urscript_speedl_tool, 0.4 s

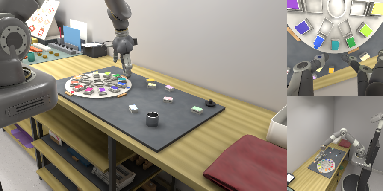R -65 412 1192, 12 99 10, -28 -6 96, 39, tips 0 -32 176, 30 125 156, 0 30 178, -30 126 156. Base. Camera 492, 2 41 91, 100 -4 0

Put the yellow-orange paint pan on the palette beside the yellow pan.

speedl(in_tool([-0.183, -0.014, 0.010, 0.01, 0.13, 0.10]), a=5)
rq_move(188)
set_thumb([0.000, 0.000, 0.000])
set_index([0.000, 0.000, 0.000])
set_middle([0.000, 0.000, 0.000])
set_ring([0.000, -0.003, 0.003])
set_base([0.000, 0.000, 0.000])
